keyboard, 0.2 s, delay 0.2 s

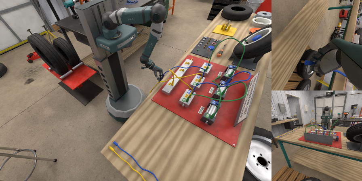R 155 812 764, 22 71 -66, 87 16 47, 4, tips 14 34 125, 25 54 126, 6 51 125. Base. Camera 1570, -7 78 62, 100 8 0

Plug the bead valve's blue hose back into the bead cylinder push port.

> a3 r48 w1 i2 j5 x4 thumb 0 1 -1 middle 1 0 -1
